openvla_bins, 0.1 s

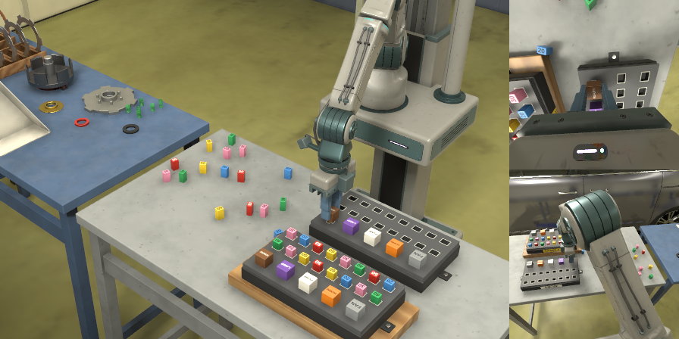R 172 93 1698, 0 83 56, 65 -43 63, 26. Camera 1107, 0 -82 -57

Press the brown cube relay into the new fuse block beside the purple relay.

128 128 128 128 128 128 1
